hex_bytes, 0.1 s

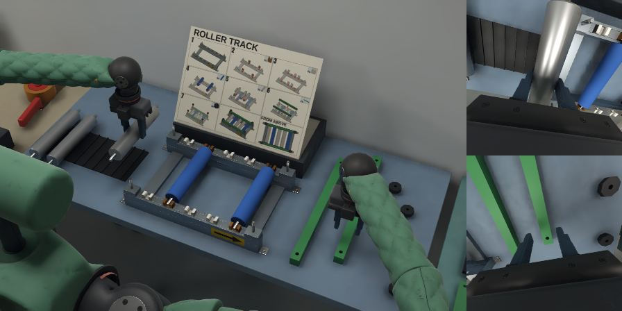R 286 1236 1010, 0 100 0, 92 0 -40, 46. L -299 1168 1316, 0 100 0, 91 0 -42, 43. Base. Camera 1322, -1 69 72, 100 1 0

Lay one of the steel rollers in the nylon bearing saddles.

80380480480080080094D7F9930840800800800B17800800800
